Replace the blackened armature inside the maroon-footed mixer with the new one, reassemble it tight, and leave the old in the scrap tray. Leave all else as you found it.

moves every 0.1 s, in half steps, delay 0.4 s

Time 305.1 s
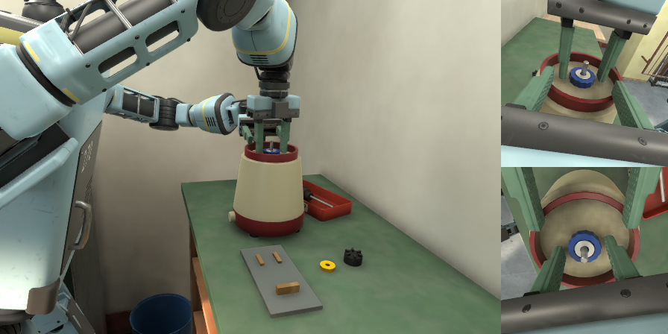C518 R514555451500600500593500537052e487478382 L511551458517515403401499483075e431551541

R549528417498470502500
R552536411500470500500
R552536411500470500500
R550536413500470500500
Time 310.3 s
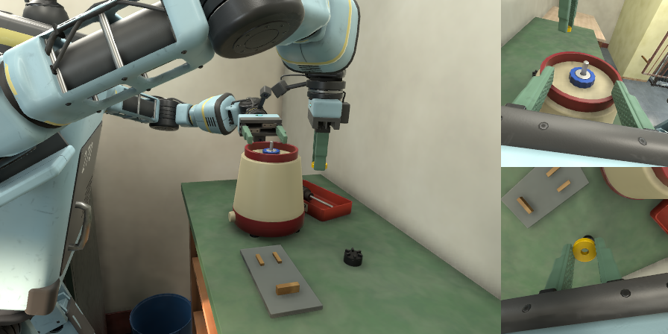C518 R533551415500600500507500600028e498487347 L511551458517515403401499483075e431551542

R446478590500490500500
R458484569500490502500
R473490545
R489494523
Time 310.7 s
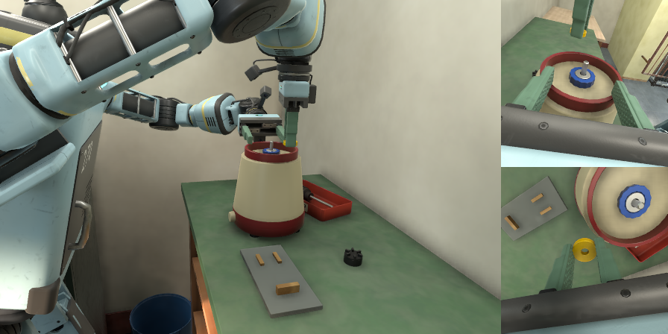C518 R520545435500600500499500600028e495483363 L511551458517515403401499483075e431551541

hold
R502500500500498500500
R502502500
hold
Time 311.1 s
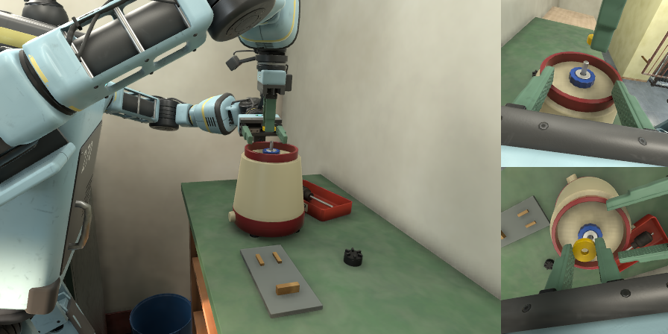C518 R511541450500600500492500600028e492482376 L511551458517515403401499483075e431551541

hold
hold
R508512500
R515522501
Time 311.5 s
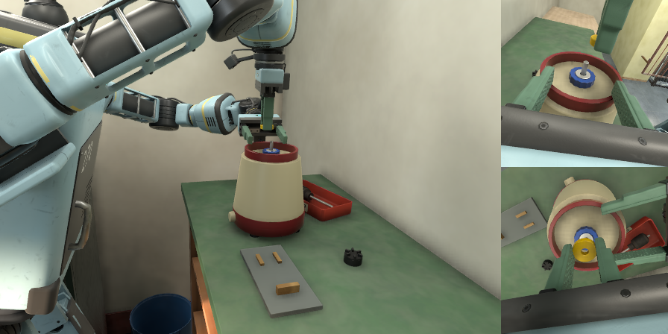C518 R510541451500600500492500600028e492482376 L511551458517515403401499483075e431551541

R516530500
R515530501
R510526500
R504520501
R502518502
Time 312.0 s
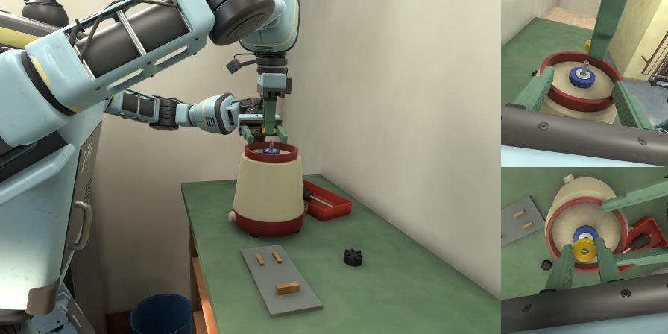C518 R512544451500600500492500600028e492484377 L511551458517515403401499483075e431551541

R502518502
R502520500
R502520500500500500500
R502514500
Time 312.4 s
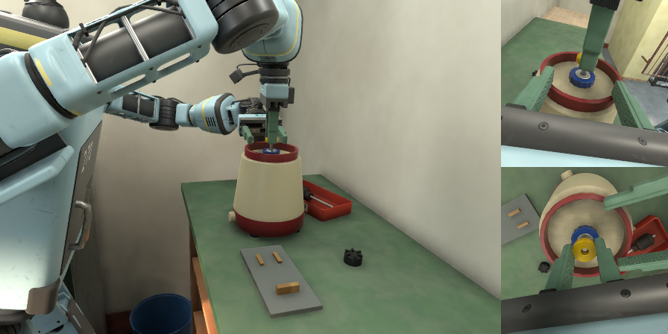C518 R513549451500600500492500600028e494486377 L511551458517515403401499483075e431551542

hold
hold
R502510500
R502516500
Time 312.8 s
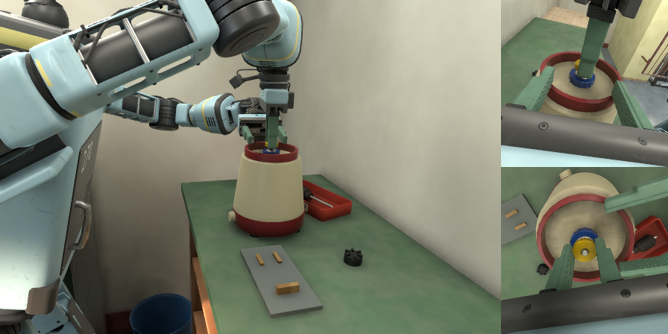C518 R514552451500600500492500600028e494487377 L511551458517515403401499483075e431551541

R500518502
R500518502
hold
R502512500
hold
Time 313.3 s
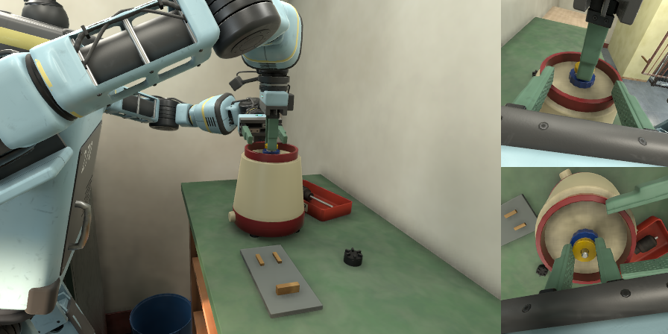C518 R514553450500600500492500600028e495488377 L511551458517515403401499483075e431551541

hold
R502508500
R502504500
R502500500
R502496500
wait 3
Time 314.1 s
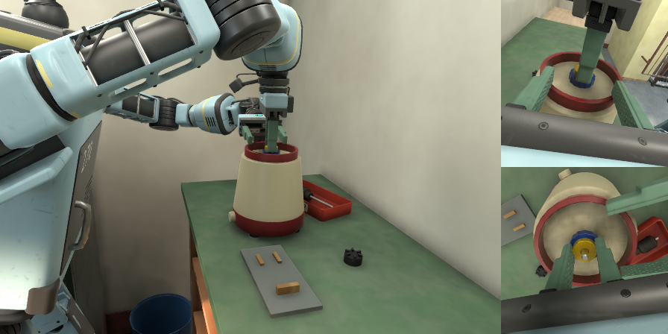C518 R514554451500600500492500600028e495488377 L511551458517515403401499483075e431551541

R500498502
hold
R502502502
R502506500
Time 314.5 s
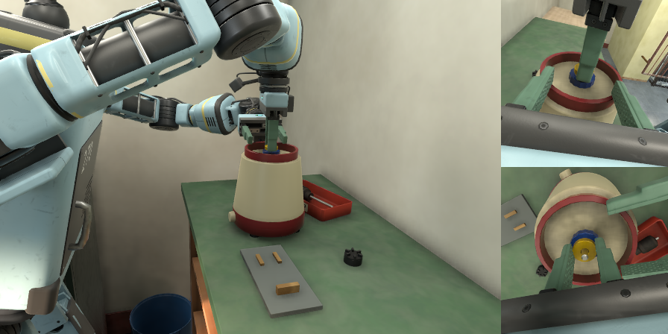C518 R514553450500600500492500600028e495488377 L511551458517515403401499483075e431551542

R502510500
R502510500
R502506500
R500504500500500500518
hold
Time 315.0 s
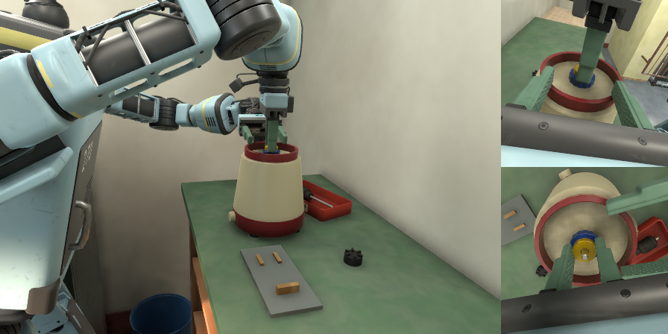C518 R514553451500600500492500600028e495488377 L511551458517516403401499483075e431551542

R502502500
hold
R502496502
R500478502
R500454502498502500506
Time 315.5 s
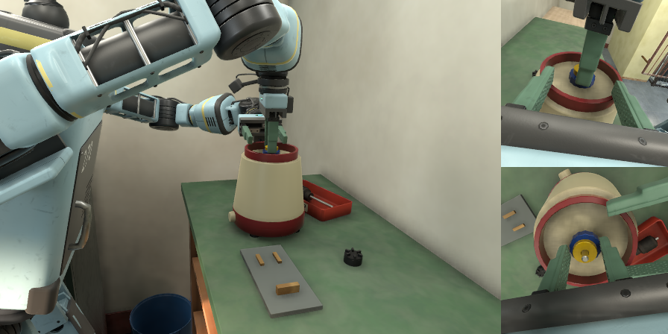C518 R513554451500600501492500600046e495488377 L511551458517515403401499483075e431551541

R504426499500506500500
R507416494500510500500e479460497
R524450478500514500500
R543500462498514500500
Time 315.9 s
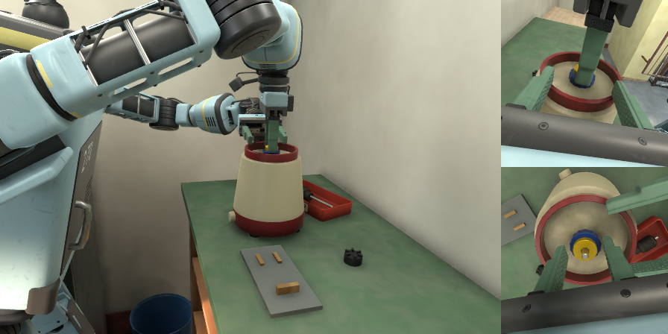C518 R513552450500600500492500600046e494488377 L511551458517515403401499483075e431551542

R560538446500516502500
R566560438500516502500
R567568434500516500500
R568568436500514500500
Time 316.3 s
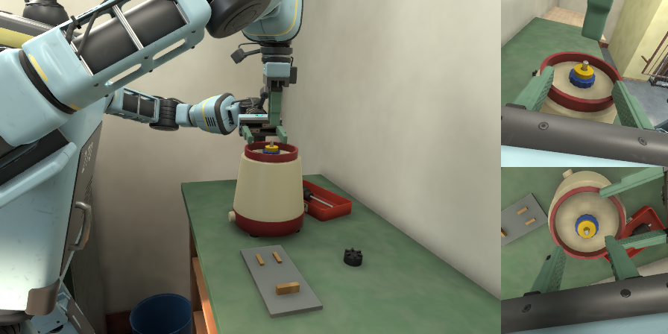C518 R515537449501600500498500600052e491481375 L511551458517515403401499483075e431551542

R568568436500516500500
R570568435500516500500
R568566436500516500500
R568568436500516500500
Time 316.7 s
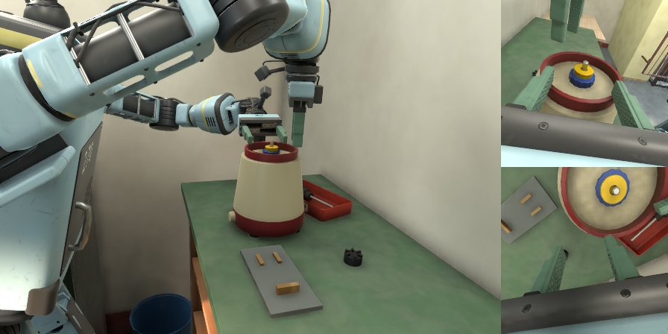C518 R528548436500600500510500599052e497487366 L511551458517515403401499483075e431551542

R566570438500516498500
R561572443500514498500
R544582459500514500500
R525592476500514500500
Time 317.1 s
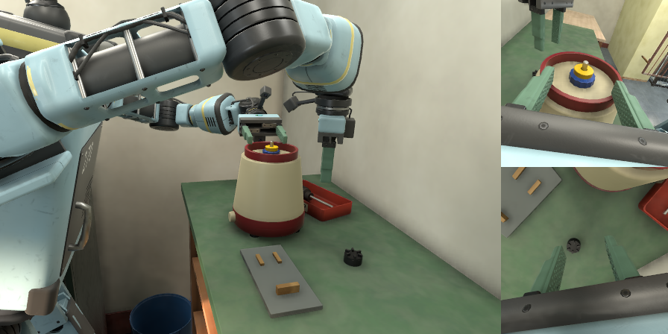C518 R543562422500600500522500598052e501495358 L511551458517515403401499483075e431551542

R512580491500512500500e506536509
R506556499500508498500
R502528502500504498500
R498510502500502500500
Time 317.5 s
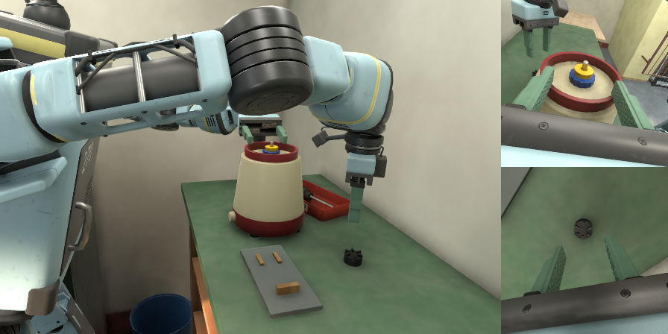C518 R555578410500600500533500595052e504506354 L511551458517515403401499483075e431551542

R500502502
hold
R500504502
R500514502
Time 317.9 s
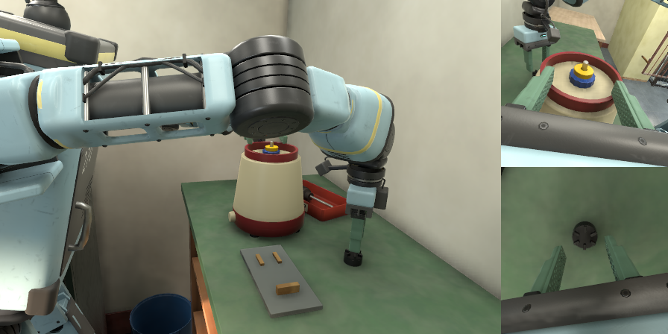C518 R556591408500600500539500592052e505511356 L511551458517515403401499483075e431551542

R498528502
R498538502
R500538502
R502534502
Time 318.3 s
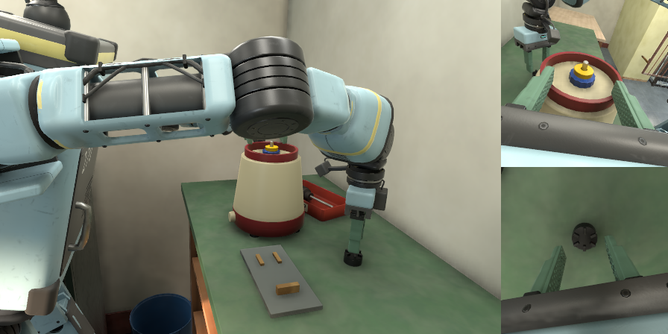C518 R556591409500600500539499592052e505512356 L511551458517515403401499483075e431551542

R502524502
hold
R502504500
R502500500500500500460
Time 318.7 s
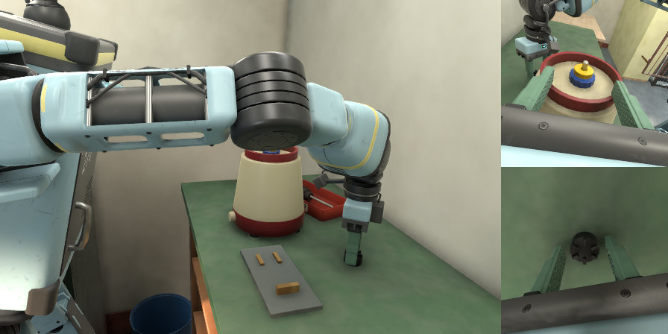C518 R555599409500600500539500592052e506516357 L511551458517515403401499483075e431551542

R502502500498500500460
R500502500498500500460
hold
hold
hold
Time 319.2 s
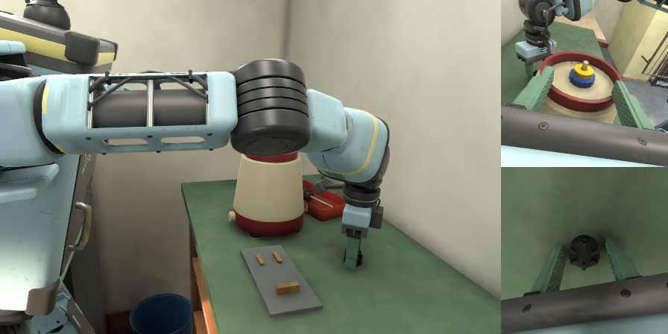C518 R556601409500600500539500592052e506517358 L511551458517515403401499483075e431551542

R502500502500500502460
R502500502500500502490
R502502500500500500490
R502502500500500500490
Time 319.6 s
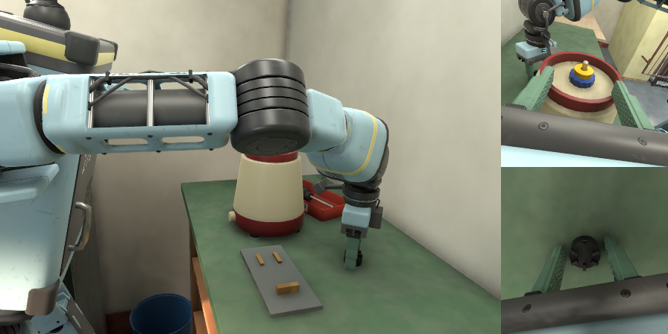C518 R555601409500600499539500592043e506517358 L511551458517515403401499483075e431551542

hold
hold
hold
hold
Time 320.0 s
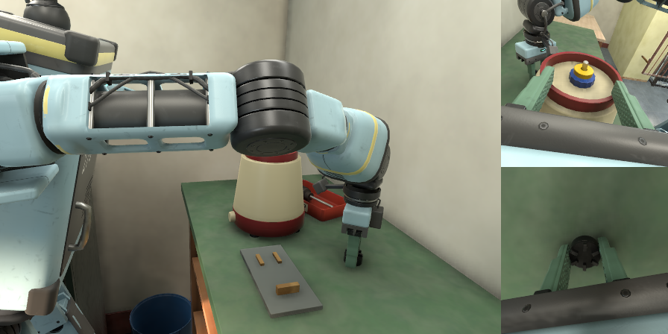C518 R555601409500600500539500592035e506518358 L511551458517515403401499483075e431551542

R500482500
R502458500500498500500
R502428502500494500500
R500410502500488500500
R500398502500484500500
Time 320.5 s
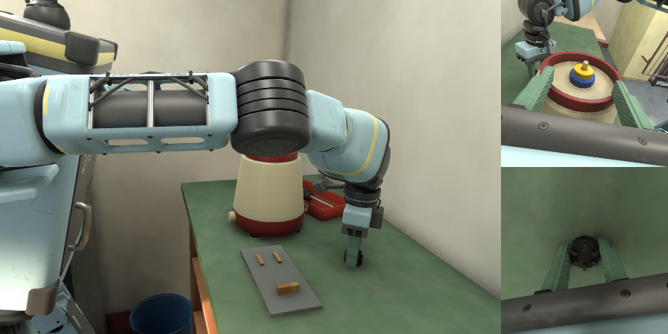C518 R555601409499600500539500592035e506518358 L511551458517515403401499483075e431551542

R498396502500482500500
R490402510500482500500
R480412521500482502500
R467428534498482502500
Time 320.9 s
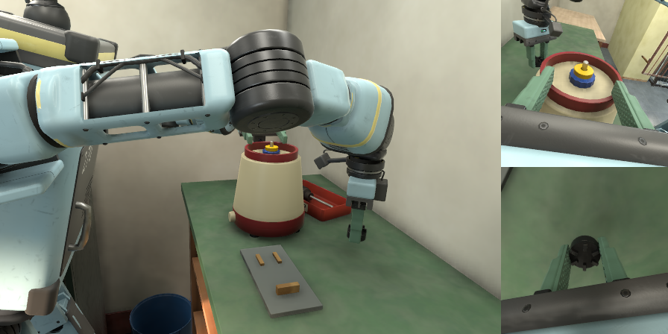C518 R555584409500600500533500594035e505510356 L511551458517515403401499483075e431551542

R453440545498480500500e485458518
R439452559500480500500e484458522
R431460567500482500500
R425468570500482502500
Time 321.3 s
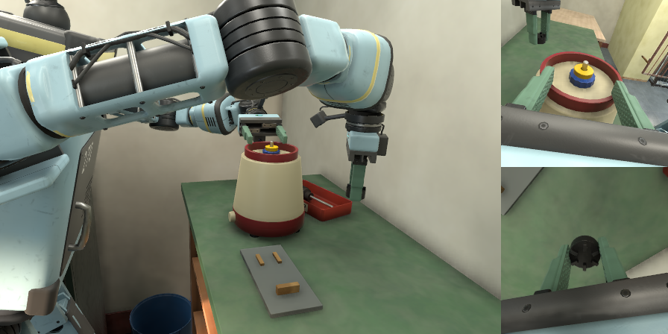C518 R552564412500600500520500598035e503499354 L511551458517515403401499483075e431551542

R426466572500480502500
R426468572500480500500
R424468572500482500500
R425468570500482502500
